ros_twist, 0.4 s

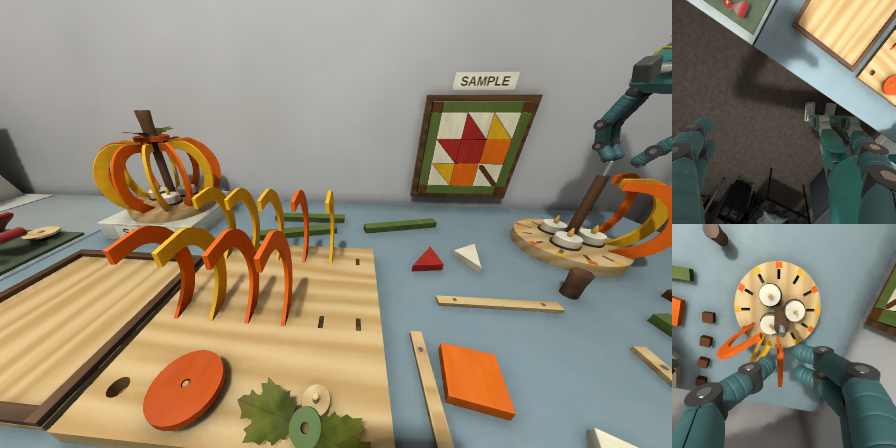R 326 -629 160, 5 -7 -100, 98 -17 6, 16, tips 0 -17 145, 12 16 146, -12 16 146. L 299 370 317, 1 0 -100, 0 -100 0, 126, tips 0 75 145, 12 -74 147, -12 -74 147. Base. Head -25 29. Camera 190 -39 235, 79 -37 -48, -43 -90 0

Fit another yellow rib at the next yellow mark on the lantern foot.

right_twist: {linear: {x: 0.070, y: 0.262, z: 0.041}, angular: {x: -0.01, y: 0.03, z: 0.67}}
right_gripper: {position: 0.024}
right_thumb: {thumb_x: 0.000, thumb_y: 0.000, thumb_z: 0.000}
right_index: {index_x: 0.000, index_y: 0.000, index_z: 0.000}
right_middle: {middle_x: 0.000, middle_y: 0.000, middle_z: 0.000}
left_twist: {linear: {x: 0.000, y: 0.000, z: 0.000}, angular: {x: 0.00, y: 0.00, z: 0.00}}
left_gripper: {position: 0.126}
left_thumb: {thumb_x: 0.000, thumb_y: 0.000, thumb_z: 0.000}
left_index: {index_x: 0.000, index_y: 0.000, index_z: 0.000}
left_middle: {middle_x: 0.000, middle_y: 0.000, middle_z: 0.000}
cmd_vel: {linear: {x: 0.000, y: 0.000}, angular: {z: 0.000}}
head: {pan: 0.00, tilt: 0.00}
